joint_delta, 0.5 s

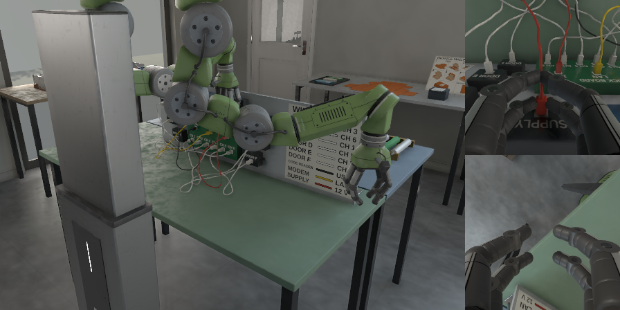R joints 49 -18 72 53 52 -137 -132, 354 -503 185, 0 0 -100, -72 70 0, 24, tips 19 -20 147, 18 20 147, -18 20 147, -18 -20 147. L joints -6 -7 79 44 56 -143 -28, 543 148 271, 9 0 -100, 0 100 0, 0, tips 18 2 147, 18 -7 147, -18 -13 146, -18 11 146. Torso joints 823. Base. Camera -554 -822 665, 70 61 -37, 65 -76 0

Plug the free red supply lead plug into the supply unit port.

R500500500500500500500501t500501500i500501500m500500500r500500500 L500502502498500499501626t500572500i500433500m500437500r500565500 B500500500
